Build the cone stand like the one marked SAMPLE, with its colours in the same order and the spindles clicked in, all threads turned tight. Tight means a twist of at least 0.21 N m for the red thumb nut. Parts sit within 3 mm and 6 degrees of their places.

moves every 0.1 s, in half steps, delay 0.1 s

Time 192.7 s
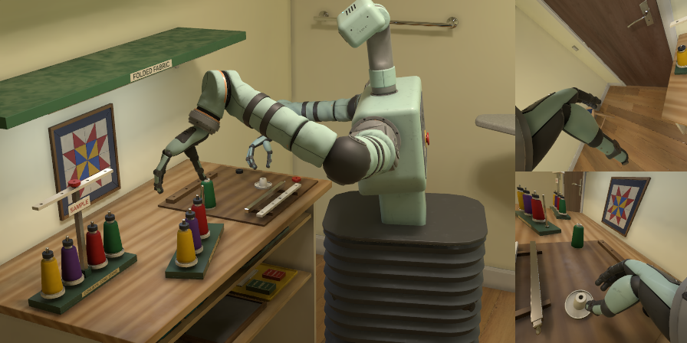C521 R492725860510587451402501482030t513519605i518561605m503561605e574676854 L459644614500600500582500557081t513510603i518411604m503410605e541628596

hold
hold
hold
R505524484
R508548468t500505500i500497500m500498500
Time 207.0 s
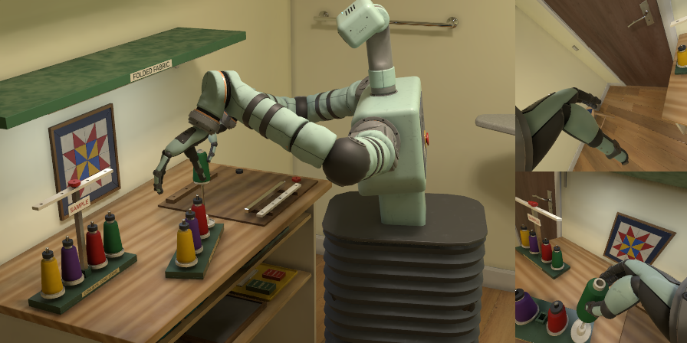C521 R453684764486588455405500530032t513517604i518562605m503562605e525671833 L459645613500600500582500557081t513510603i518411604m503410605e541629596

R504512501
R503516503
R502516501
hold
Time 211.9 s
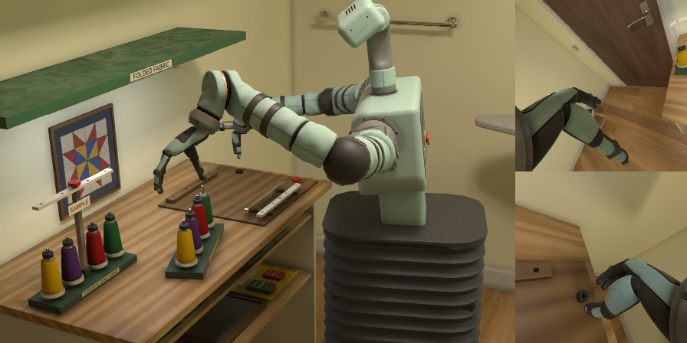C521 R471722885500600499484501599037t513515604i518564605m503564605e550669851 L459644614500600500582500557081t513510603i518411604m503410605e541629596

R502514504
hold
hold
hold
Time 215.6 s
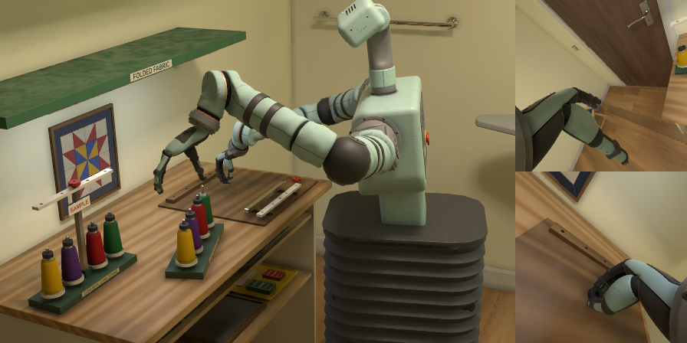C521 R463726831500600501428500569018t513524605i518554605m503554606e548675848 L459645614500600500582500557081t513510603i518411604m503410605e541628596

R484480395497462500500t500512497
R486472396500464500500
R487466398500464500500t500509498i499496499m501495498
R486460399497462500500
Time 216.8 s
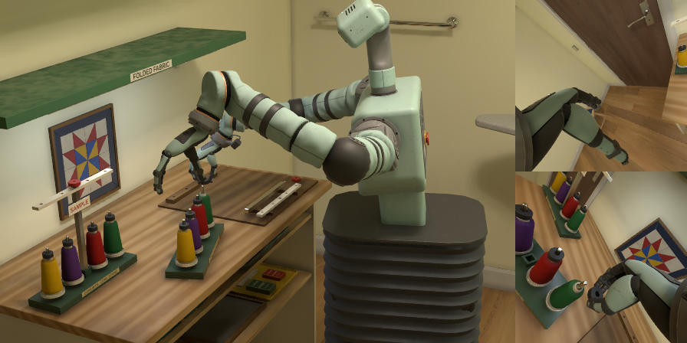C521 R453701767500600501400501493019t513523605i518555605m504554606e522671828 L459645613500600500582500557081t513510603i518411604m503410605e541629596

R499482476497490500500
R501490493
hold
hold
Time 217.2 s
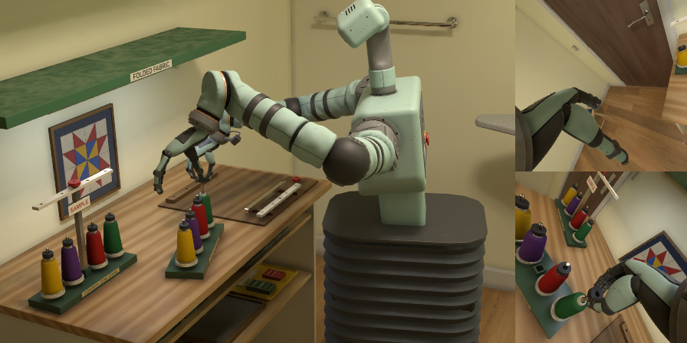C521 R453698763501600500401501487019t513523605i518555605m504554606e519669825 L459645613500600500582500557081t513510603i518411604m503410605e541629596

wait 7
R503498503
hold
hold
R504506501
R504514501
R503514500
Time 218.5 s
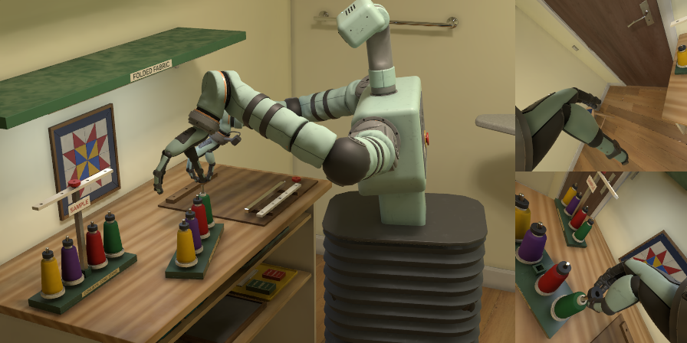C521 R453699763501600500401500487019t513523605i518555605m504554606e519670825 L459645613500600500582500557081t513510603i518411604m503410605e541629596

R499508502
R497504503
R500502503
R503502503
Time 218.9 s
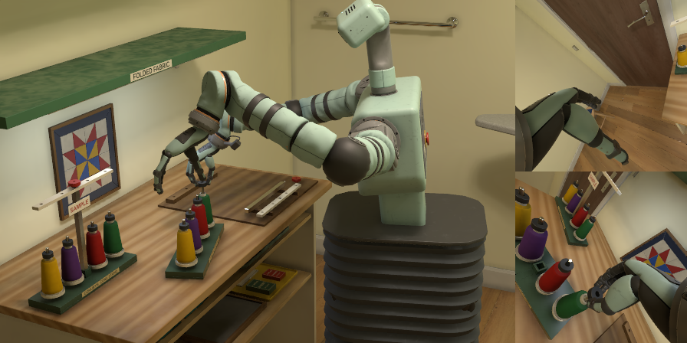C521 R452702763501600500401501487019t513523605i518554605m504554606e520672825 L459645613500600500582500557081t513510603i518411604m503410605e541629596

R504504501
hold
hold
hold
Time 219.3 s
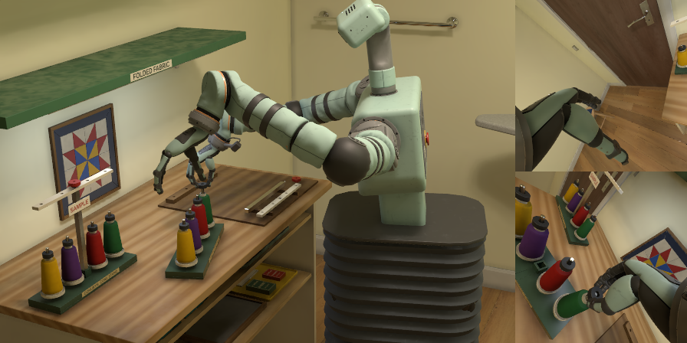C521 R453703763501600500401501487019t513523605i518554605m504554606e520672825 L459645613500600500582500557081t513510603i518411604m503410605e541629596

R502512501
R502526501t500507498i500497499m500497499
R503522503t500502500i500499500m500499500
Rt500499500i500501500m500501500
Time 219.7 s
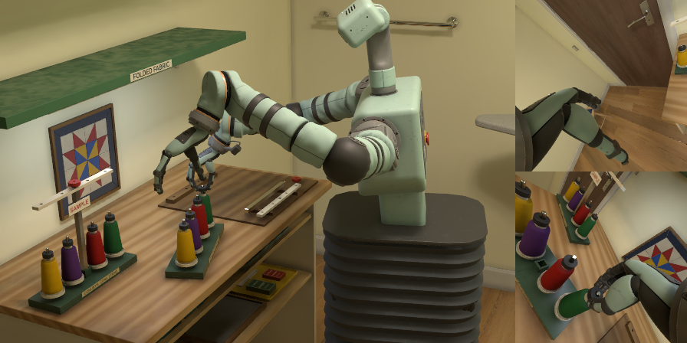C521 R453706763501600500401501487019t513523605i518555605m504554606e521674825 L459645613500600500582500557081t513510603i518411604m503410605e541629596

Rt500499500i500501500m500501500
Rt500498500i500502500m500502500
Rt500498500i500503500m500502500
R502498501t500495500i500506500m500506500
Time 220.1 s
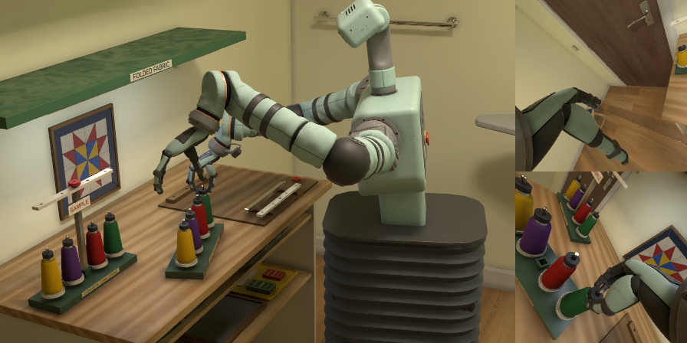C521 R453707763501600500401501487023t513521605i518557605m504556606e521675825 L459645613500600500582500557081t513510603i518411604m503410605e541629596

Rt500494500i500506500m500507500
R504484501t500504499i500499500m500498499
R503454503t501516496i500490498m500492498
R504428514499502502500t500503500i500497500m500497500
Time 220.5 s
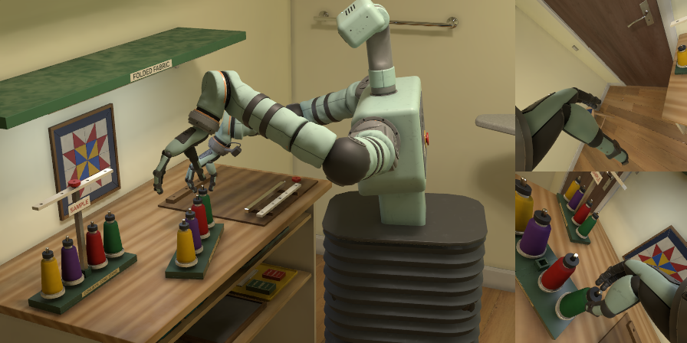C521 R453705763501600500401501487028t513519605i518560605m504559605e521674825 L459645613500600500582500557081t513510603i518411604m503410605e541629596

R512422543496506502500m500501500
R517424568492510501500
R520432583490514500500
R523438590489514501500t500499500
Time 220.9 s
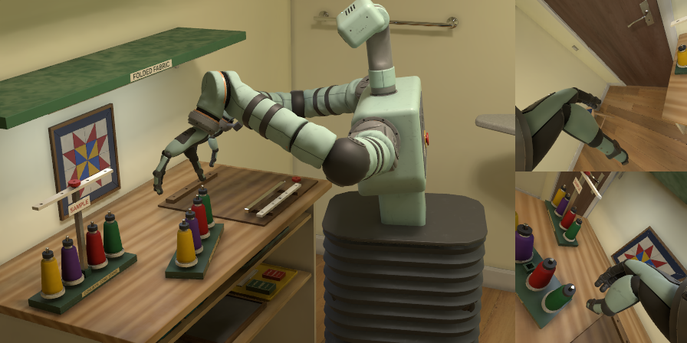C521 R455689773499600495400499493024t512521605i518558605m504558605e523666832 L459645613500600500582500557081t513510603i518411604m503410605e541629596

R524440588489514501500
R524440588489516501500
R527446591489516501500
R537464591489518501500
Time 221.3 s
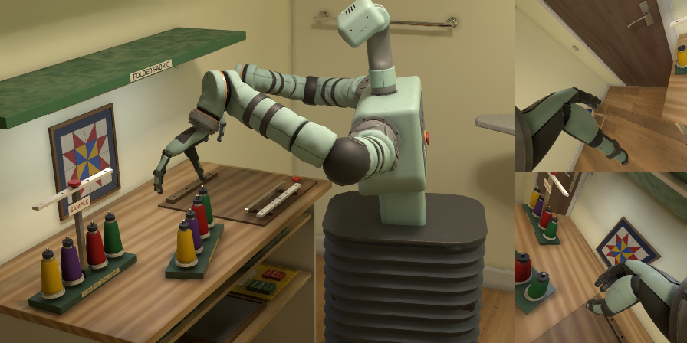C521 R460676792497599487400497504025t512521605i518558605m504558605e534658845 L459645614500600500582500557081t513510603i518411604m503410605e541629596

R548492590486520502500
R557522582485518503500e598504540
R563550566488518503500e600514532
R562568550489516501500
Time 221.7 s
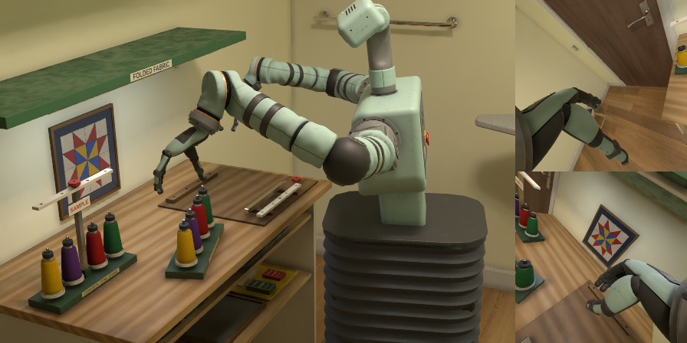C521 R470677811492597477402497519025t512521605i518558605m504558605e554655855 L459645614500600500582500557081t513510603i518411604m503410605e541629596

R561576542489514501500
R561578536490514500500
R562580534490516500500
R562582537489516501500e581514498
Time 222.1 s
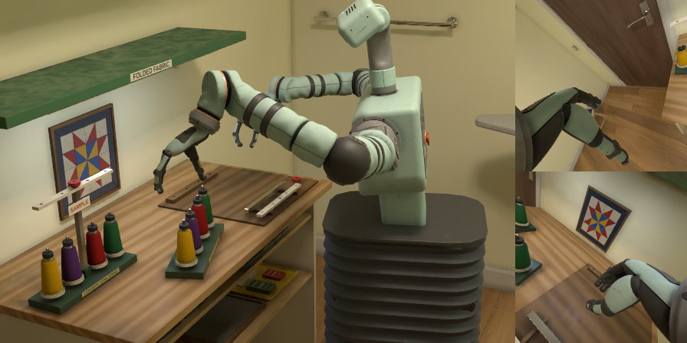C521 R483694819488595470405498530025t512521605i518558605m504558605e575656859 L459644614500600500582500557081t513510603i518411604m503410605e541628596

R564580539489514501500e580526493
R562580537492514501500e571530488
R558580534492514501500
R545572524492512501500
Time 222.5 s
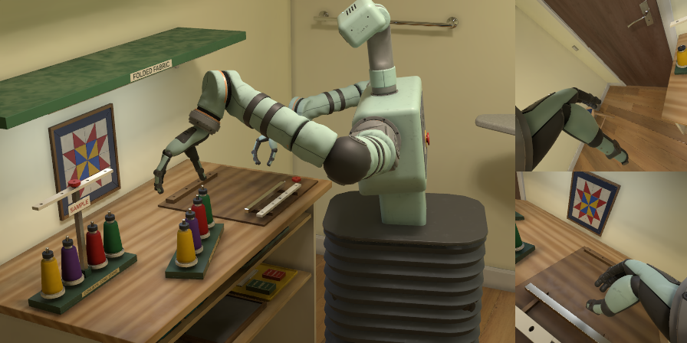C521 R496712827483592464408499540025t512521605i518558605m504558605e593660858 L459644614500600500582500557081t513510603i518411604m503410605e541628596

R523556506
R507536495498502499500
R499516494
hold
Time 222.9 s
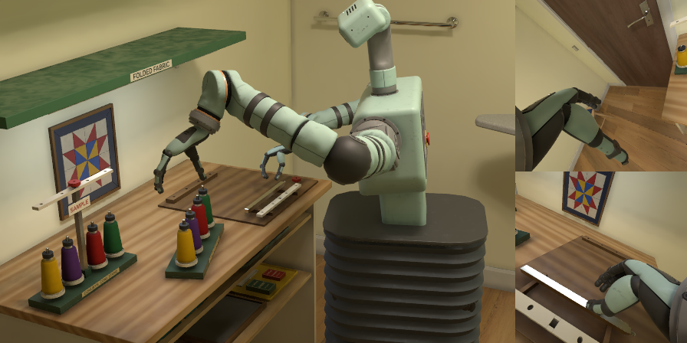C521 R500723828481590462410500544025t512521605i518558605m504558605e600669855 L459644614500600500582500557081t513510603i518411604m503410605e541628596

hold
hold
R503498500
R503498500
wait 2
R498526490
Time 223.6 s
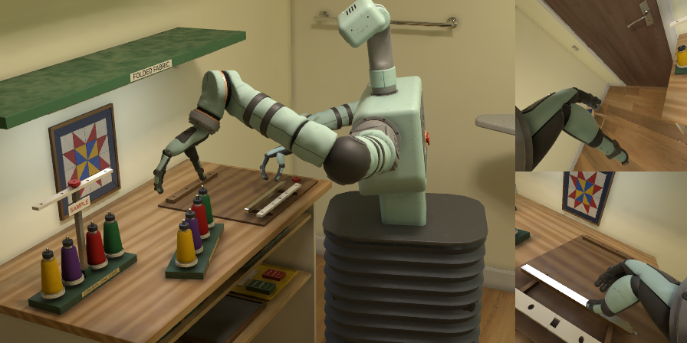C521 R500724828482591462410500544025t512521605i518558605m504558605e599669855 L459645614500600500582500557081t513510603i518411604m503410605e541628596

R493554477t500504500i500497500m500498500
R492554475t500506500i500495500m500495500
R494540482i500495500
R498520490t500505500i500495500m500495500
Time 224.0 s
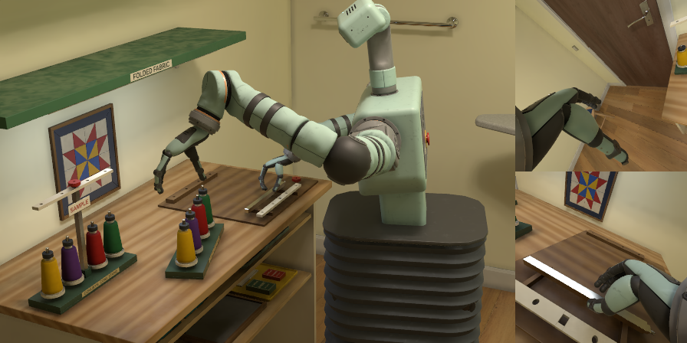C521 R499733825482590462410501544020t512523605i518556605m504556605e598679852 L459645614500600500582500557081t513510603i518411604m503410605e541628596

Rt500505500i500495500m500495500
Rt500505500i500495500m500495500
Rt500501500i500499500m500499500
Rt501506498i500497499m500499499
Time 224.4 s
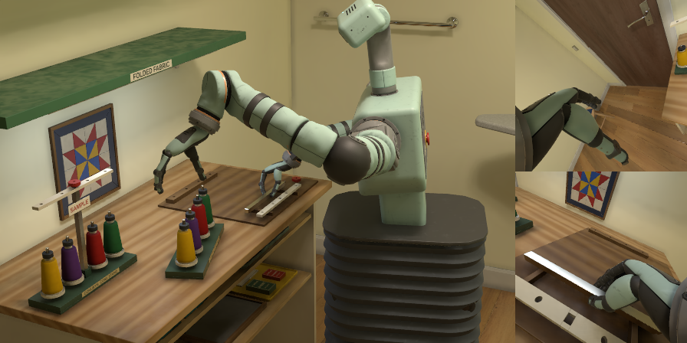C521 R498735823482591462410500544011t513527605i518551606m504551606e597682850 L459644614500600500582500557081t513510603i518411604m503410605e541628596

Rt501510496i499495497m500498498
R501492498t501512495i499493497m500497498
R497464497502498501500t501511496
R489434494505496504500i500492498m500496499
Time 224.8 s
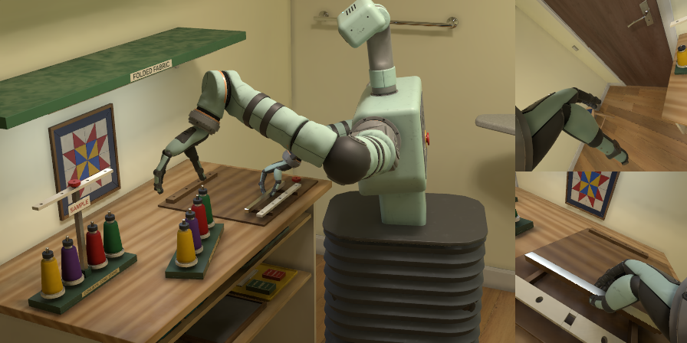C521 R498734823482591462410500544010t513529604i517551605m503551605e597682850 L459645614500600500582500557081t513510603i518411604m503410605e541628596

R470422483512486507500
R453420472518476512500
R444422468520472513500
R441424468520472513500
